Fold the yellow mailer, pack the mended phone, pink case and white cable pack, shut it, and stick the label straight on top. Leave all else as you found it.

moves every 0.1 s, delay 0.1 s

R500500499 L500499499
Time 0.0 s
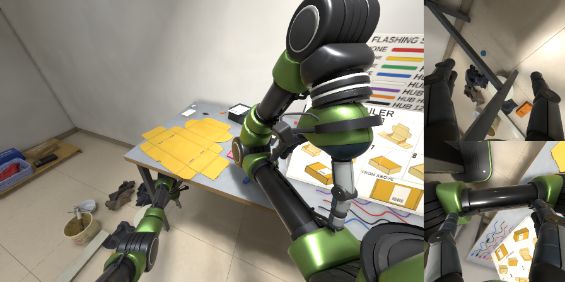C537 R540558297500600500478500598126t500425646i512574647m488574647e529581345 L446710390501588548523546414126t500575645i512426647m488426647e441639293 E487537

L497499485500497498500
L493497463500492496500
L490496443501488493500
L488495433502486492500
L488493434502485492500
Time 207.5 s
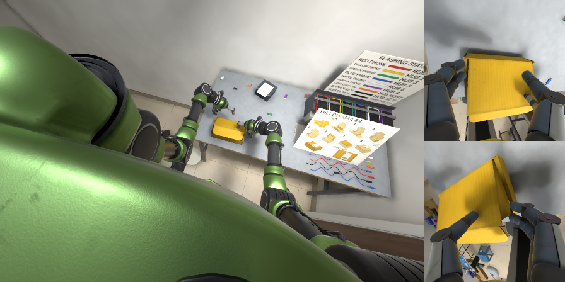C569 R547717351478595520577530443054t500463645i512535646m488534647e557651246 L520712382525597506594478475099t500559645i512443647m488442647e463652299 E530569

R498493493487519496500 L534506516499510519500
R497494494489520497500t500502500 L527519511500508515500
R497494494489520498500t500502500 L518535505500506510500
R496494494489520498500 L509549498
R496494495489520498500 L502554494501501502500
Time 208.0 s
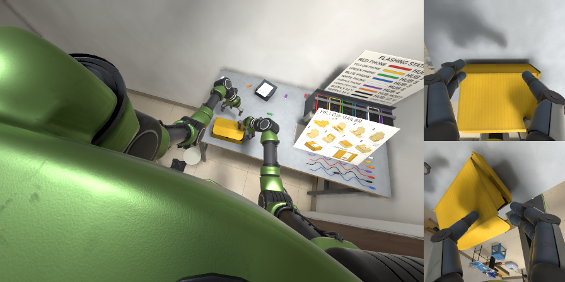C569 R546714348487599505556512418054t500464645i512535646m488535647e554652244 L531724387502600502593499463099t500559645i512443647m488442647e477642318 E530569

R496494496489520498500 L498545491
R495495496488519498500 L497531490501500500500
R495495496489519497500 L498515492
R493496496489518497500t500501500
R486496498t500501500 L500500498
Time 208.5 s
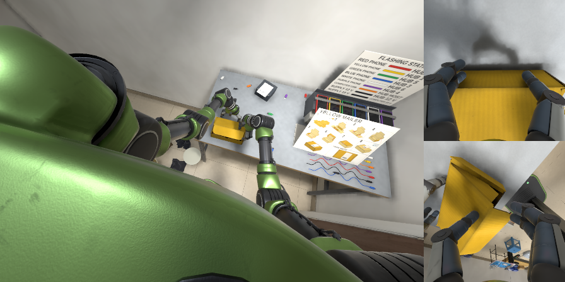C569 R545712347489599494533497406054t500464645i512535646m488535647e553651246 L530737385501600503593500463099t500559645i512443647m488442647e480639321 E530569

R478497501496505499500t500501500
R472498503499499499500t500500501
R471499505t500499500
R480499503
R489499502500499500500
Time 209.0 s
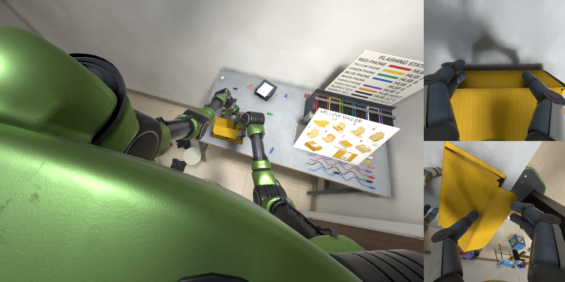C569 R535712348491599490527492404055t500463646i512535646m488535647e550650250 L530737385501600503593500463099t500559645i512443647m488442647e479639321 E530569

Rt500501500
hold
hold
hold
hold
L499498498
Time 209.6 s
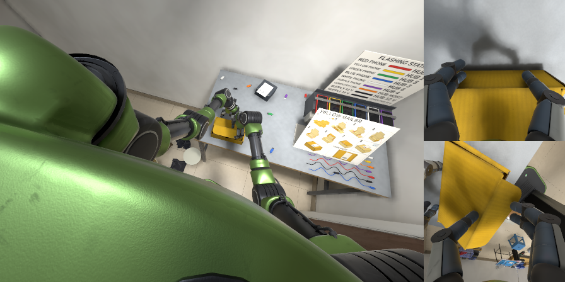C569 R534711349491599489527492404054t500463646i512535646m488535647e549650251 L530737385501600503593500463099t500559645i512443647m488442647e479639321 E530569

hold
hold
hold
hold
R497501499506496501500
R495504500511492503500
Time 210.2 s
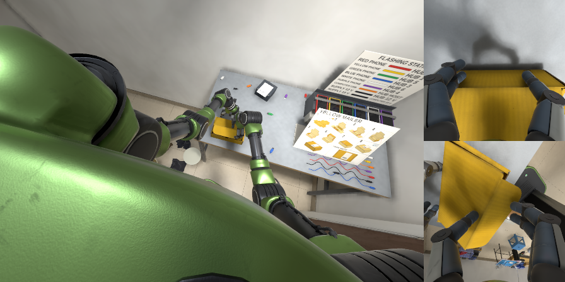C569 R534711349491599490528493404054t500464646i512535646m488535647e549650251 L530737384501600503593500463099t500559645i512443647m488442647e479640321 E530569

R494507500516490505500
R496508500518492507500
R499510500519494508500
R501510500519495509500
R502511502518492509500t500499500
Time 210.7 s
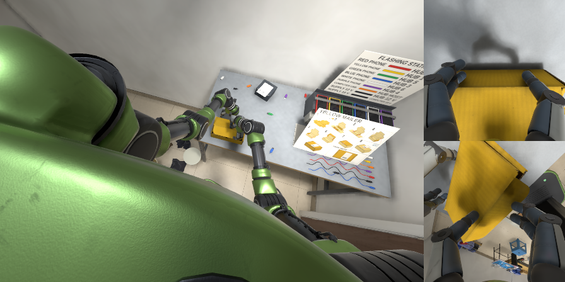C569 R532715350483598511538517409055t500464646i512537646m488535647e551652242 L530737385501600503593500463099t500559645i512443647m488442647e479640321 E530569

R502512503516490508500 L500499499
R502513503515488507500i500497501
R502514501514489506500
R501515499512491505500
R501516496510494505500i500496500
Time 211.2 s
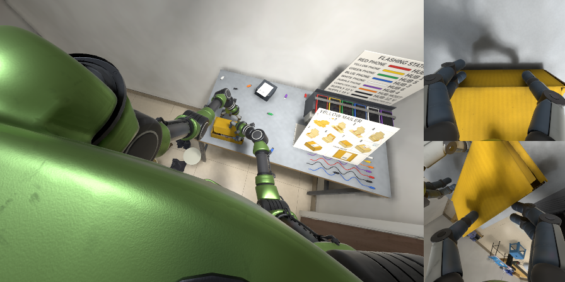C569 R532720351469590529548541423056t500463646i512537647m488535647e553653237 L530737385501600503593500463099t500559645i512443647m488442647e479640321 E530569

R500516494508496505500t500501500i500496500
R500516493506498504500t500501500
R498510494499500499500i500496500
R496504494492501493500i500496500
R494498495486503488500t500502500
